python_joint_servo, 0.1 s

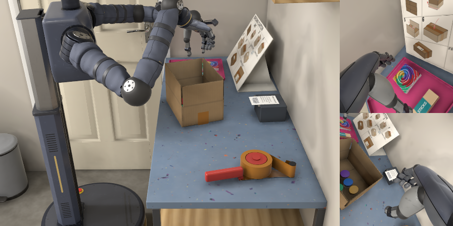R joints 66 55 -28 115 79 -94 17, 501 -249 362, 8 4 -100, 87 49 9, 60, tips 15 9 125, 21 84 125, 4 84 125, -12 85 121, -27 87 109. L joints 75 38 -76 80 34 -94 95, 676 315 161, 12 7 -99, -56 -82 -12, 96, tips 15 16 121, 21 -110 121, 4 -111 123, -13 -111 119, -28 -106 101. Torso joints 735. Base. Camera 209 -1649 889, 11 87 -49, 99 -15 -4
right.servo_j([1.150, 0.965, -0.482, 2.003, 1.379, -1.641, 0.302])
right.gripper.move(0.060)
right.move_thumb(0.015, 0.009, 0.125)
right.move_index(0.021, 0.084, 0.125)
right.move_middle(0.004, 0.084, 0.125)
right.move_ring(-0.012, 0.085, 0.121)
right.move_little(-0.027, 0.087, 0.109)
left.servo_j([1.317, 0.660, -1.334, 1.401, 0.587, -1.637, 1.656])
left.gripper.move(0.096)
left.move_thumb(0.015, 0.016, 0.121)
left.move_index(0.021, -0.110, 0.121)
left.move_middle(0.004, -0.111, 0.123)
left.move_ring(-0.013, -0.111, 0.119)
left.move_little(-0.028, -0.106, 0.101)
torso.move(0.735)
base.move(0.000, 0.000, 0.000)

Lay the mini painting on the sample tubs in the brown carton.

right.servo_j([1.152, 0.964, -0.483, 2.002, 1.380, -1.642, 0.301])
right.move_middle(0.004, 0.084, 0.126)
right.move_ring(-0.012, 0.084, 0.121)
left.servo_j([1.270, 0.660, -1.327, 1.234, 0.571, -1.544, 1.743])
left.move_thumb(0.015, 0.017, 0.121)
left.move_index(0.021, -0.110, 0.122)
left.move_ring(-0.013, -0.112, 0.119)
left.move_little(-0.028, -0.107, 0.100)
